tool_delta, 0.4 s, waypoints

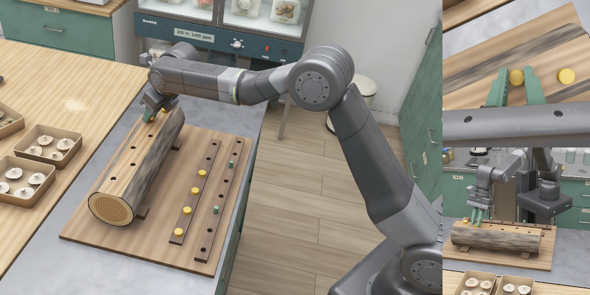R -135 689 947, -37 90 23, 53 0 85, 19. Camera 838, 6 64 77, 100 -9 0

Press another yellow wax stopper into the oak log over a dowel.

R490500517500500500481
